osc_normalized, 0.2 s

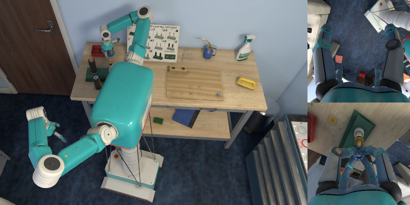R 291 -463 236, 0 1 -100, -1 100 1, 20, tips 0 -17 122, 17 0 123, 0 17 123, -17 0 123. L 291 309 391, 0 1 -100, 1 -100 -1, 126, tips 0 73 123, 73 0 123, 0 -73 123, -73 0 123. Base. Camera -327 734 1552, 12 -55 -83, -97 -26 3

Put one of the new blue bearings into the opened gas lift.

[-0.006, -0.002, -0.028, 0.000, 0.000, 0.000, 0.92, 0.000, 0.000, 0.000, 0.000, 0.000, 0.000, 0.000, 0.000, 0.000, 0.000, 0.000, 0.000, 0.000, -0.004, 0.002, 0.000, 0.000, 0.000, -1.00, 0.000, 0.000, 0.000, 0.000, 0.000, 0.000, 0.000, 0.000, 0.000, 0.000, 0.000, 0.000, 0.000, 0.000, 0.000]
